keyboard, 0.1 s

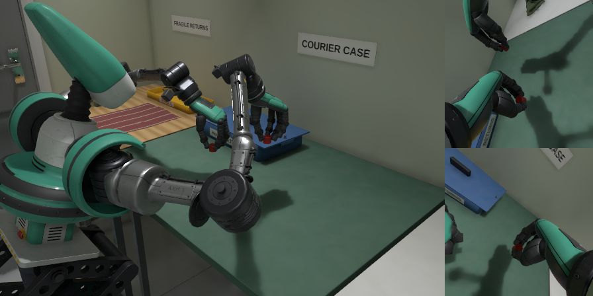R 105 418 981, 1 100 0, 80 0 60, 12, tips 15 32 124, 20 56 125, 4 61 125, -12 53 122, -28 54 109. L -39 475 1050, 1 100 0, -96 1 28, 13, tips 15 -31 124, 21 -57 126, 3 -60 126, -12 -52 122, -28 -54 110. Base. Camera 601, -1 42 91, 100 2 0

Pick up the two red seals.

R> d4 f2 w11 x11 L> d1 r2 w20 q2 x13
